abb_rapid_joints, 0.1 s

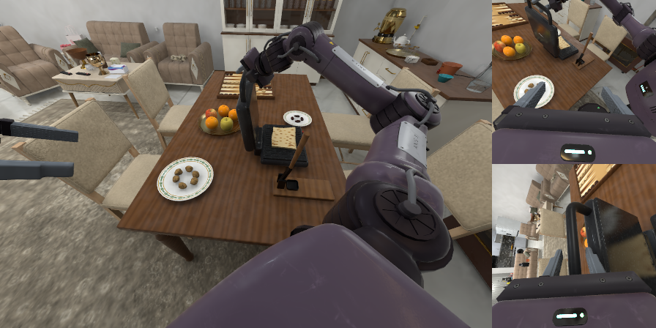R joints 92 80 -70 94 -54 -14 -20, 647 -472 362, 86 -6 -51, -48 -47 -74, 44. L joints 107 55 -77 102 -59 51 -99, 456 54 422, -11 -83 -55, -99 4 13, 110. Torso joints 653. Camera 117 -51 607, 52 -42 -74, -63 -78 0
T_ROB_R: MoveAbsJ [91.8,80.1,-70.3,93.6,-53.6,-13.7,-19.7], vmax, fine, tool0;
T_ROB_R: g_MoveTo 44.0;
T_ROB_L: MoveAbsJ [107.5,54.6,-77.4,102.4,-58.8,51.2,-99.0], vmax, fine, tool0;
T_ROB_L: g_MoveTo 110.0;
Set_torso [653.0];

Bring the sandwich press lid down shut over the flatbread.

T_ROB_R: MoveAbsJ [91.8,79.9,-70.3,93.2,-53.6,-13.6,-19.8], vmax, fine, tool0;
T_ROB_R: g_MoveTo 18.0;
T_ROB_L: MoveAbsJ [107.4,54.5,-77.5,102.3,-58.8,51.3,-99.1], vmax, fine, tool0;
